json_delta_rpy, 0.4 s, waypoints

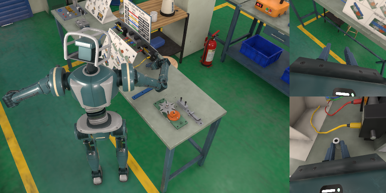R 550 -412 29, 56 63 -54, 74 -67 0, 19. L 388 234 105, 70 -42 -58, -52 -85 0, 44. Base. Camera -1108 -171 1467, 67 -9 -74, -11 -99 1

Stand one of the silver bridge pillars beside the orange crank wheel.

{"right": {"position": {"x": -5.1, "y": 12.5, "z": 27.0}, "rotation": {"roll": 0.0, "pitch": 0.0, "yaw": 0.8}, "grip": 0.00}, "left": {"rotation": {"roll": -0.1, "pitch": 0.0, "yaw": 0.0}}, "base": {"forward": -0.2, "left": -0.2, "turn_left": 0.0}}
